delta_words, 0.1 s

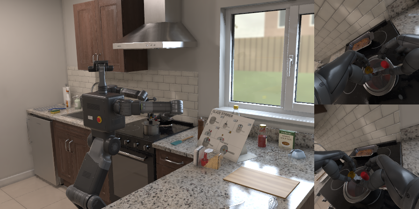R -18 593 2422, -71 47 53, 60 0 80, 35, tips 14 22 124, 24 72 126, 7 72 125, -10 40 66, -21 39 60. L -73 580 2454, 0 100 1, -42 1 -91, 25, tips 15 -27 125, 24 -66 126, 6 -67 125, -10 -40 66, -21 -39 60. Base. Camera 744, 0 19 98, 100 3 0

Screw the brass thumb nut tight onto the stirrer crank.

R right 0 close 1t500500500i500500500m500500500r500500500l500500499 L right 0 tipnear 1 cw 1 close 19t500496500i499506500m500504500r500500499l500500500 B500500500
